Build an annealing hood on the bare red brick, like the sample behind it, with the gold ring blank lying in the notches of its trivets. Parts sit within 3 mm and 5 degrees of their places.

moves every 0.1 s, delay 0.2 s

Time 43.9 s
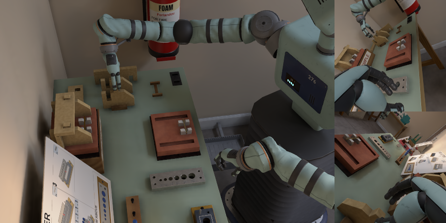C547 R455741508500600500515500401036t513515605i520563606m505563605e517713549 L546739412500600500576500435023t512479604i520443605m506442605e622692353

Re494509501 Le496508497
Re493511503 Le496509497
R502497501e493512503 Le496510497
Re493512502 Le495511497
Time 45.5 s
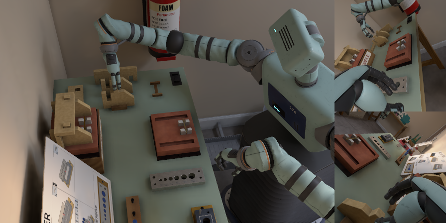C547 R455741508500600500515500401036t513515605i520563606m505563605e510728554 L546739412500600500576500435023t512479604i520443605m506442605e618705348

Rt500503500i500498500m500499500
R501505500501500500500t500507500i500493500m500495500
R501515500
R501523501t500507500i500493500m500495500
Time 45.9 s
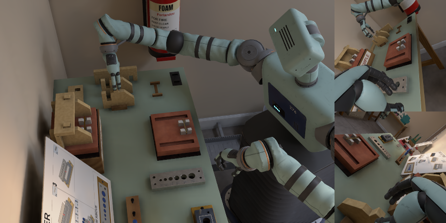C547 R455741509500600500515500401034t513516605i520563606m505563605e510729554 L546739412500600500576500435023t512479604i520443605m506442605e618705348

R501526501500500499500t500506500i500493500m500495500
R501522500t500505500i500493500m500495500
R501515500t500506500i500493500m500495500
R502507500t500506500i500493500m500495500
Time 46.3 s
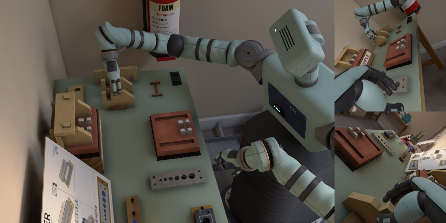C547 R454750509501600501515500401020t513523605i520555606m505557605e511734555 L546739412500600500576500435023t512479604i520443605m506442605e618705348

Rt500501499i499498499m500495500
Ri499498499m500495500
R501500500t500505499i499495499m500499500
Rt501512497i499492498m500498498
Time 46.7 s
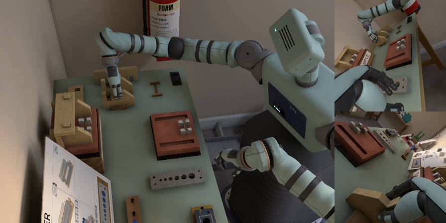C547 R455755509501600501515500401012t512526605i521550606m505551606e511737555 L546739412500600500576500435023t512479604i520443605m506442605e618705348

Rt502519495i498490497m500495497
Rt502521493i498488496m499493496
hold
R501496500
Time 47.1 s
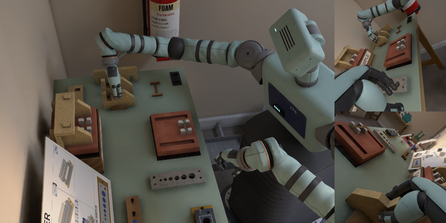C547 R454755509501600501515501401010t512527605i520549606m506551605e511737555 L546739412500600500576500435023t512479604i520443605m506442605e618705348

R501492500m500493497
R502484500
R502476500500500501500
R509468493501500501500
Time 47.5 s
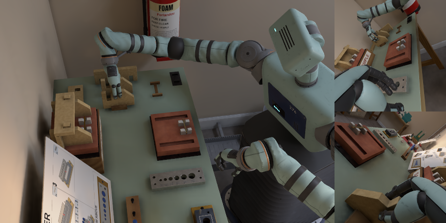C547 R454753509501600501515501401010t512527605i522549607m505550605e511735555 L546739412500600500576500435023t512479604i520443605m506442605e618705348

R520462482502500501500
R532468471503500502500
R542482461504500503500e499501500
R546492456504500503500e498506496 L501499500
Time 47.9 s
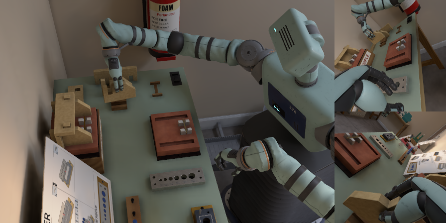C547 R460740503499600503515503401010t511527605i522548606m506551605e510728556 L546739412500600500576500435023t512479604i520443605m506442605e618705348

R547497456503500503500t505520493e496504491
R548498456503500503500e494501486
R549498455504500502500e492499479
R549498455504500502500e490496472
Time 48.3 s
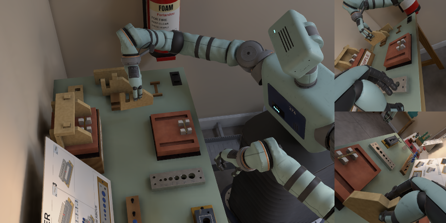C547 R479737485493599510514511402010t511527605i522548606m506551605e509729554 L546739412500600500576500435023t512479604i520443605m506442605e618706348

R548499455503500503500e489495467
R546504458503500502500e490498464
R542510461503500502500
R532515471
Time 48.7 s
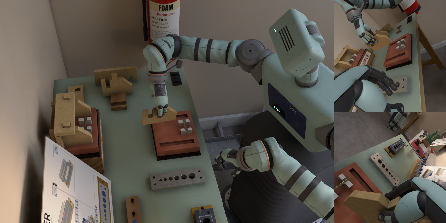C547 R500737465489598517513519403010t512527605i522548606m506551605e505726540 L546740412500600500576500435023t512479604i520443605m506442605e617706348

R518518485
R507514495
R502506500500500500500
Rt505520493i496488495
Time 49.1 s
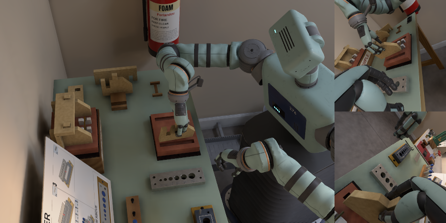C547 R511745455487597520512521403010t512527605i522548606m506551605e504729533 L546739412500600500576500435023t512479604i520443605m506442605e618706348

hold
hold
R501499500499504500500
R501501500498511501500
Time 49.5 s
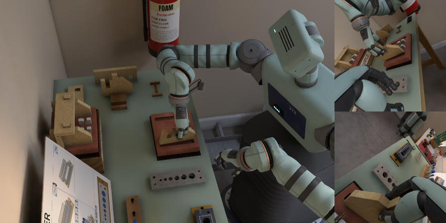C547 R511746455487597520512522403010t512527605i521549606m506551605e504730533 L546739412500600500576500435023t512479604i520443605m506442605e618705348

R500502501498510502500
R501503501499505501500
R501502500
R501500499499500500500
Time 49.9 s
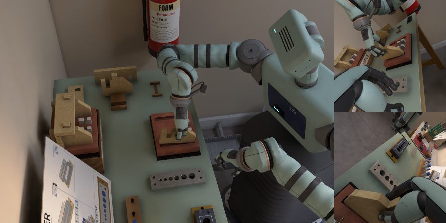C547 R511747455488597519501520402010t512527605i520549606m505551605e504730535 L546739412500600500576500435023t512479604i520443605m506442605e618706348

R501500502494499499500
R501500507488498498500e507526516
R501500510487499497500
R501502509490499496500
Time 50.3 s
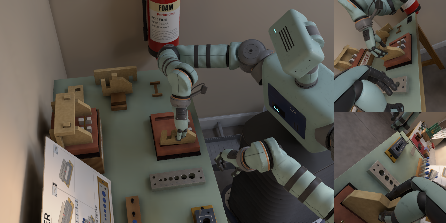C547 R511748455489599513501513401010t511527605i520548606m506551605e506735538 L546739412500600500576500435023t512479604i520443605m506442605e618706348

R500503506494499495500
R499505503498500494500
R499506500500500494500t507520493
R499506500501500496500
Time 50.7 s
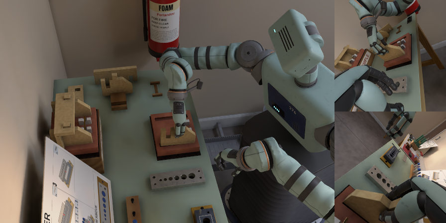C547 R510749458496600500503500400010t511528605i520548606m505551605e508742544 L546739412500600500576500435023t512479604i520443605m506442605e618706348

R501505501501500498500
hold
R503502500
hold
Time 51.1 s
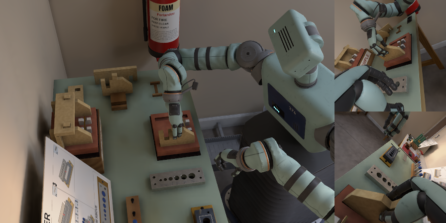C547 R509750458501600500502500400009t511528605i520548606m505551605e508742544 L546739412500600500576500435023t512479604i520443605m506442605e618705348

hold
R502498501
R502492500t508520493i498489496m499492496
R502488500
R501486500
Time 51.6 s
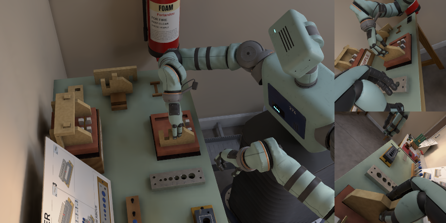C547 R509750458501600500502500400010t512527605i520548606m505551605e508741544 L546740412500600500576500435023t512479604i520443605m506442605e618706348

R502490498503500504500
R505496496508500509500m500494498
R508499494511500512500e493484480
R508499493511500514500
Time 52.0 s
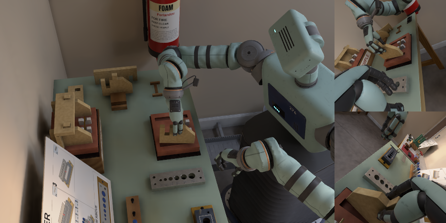C547 R509746457497600504502504400010t515527605i521549606m505549604e506735541 L546739412500600500576500435023t512479604i520443605m506442605e618706348

R506499495508499511500t503520492i497487495
hold
hold
Rt502520493m500494497
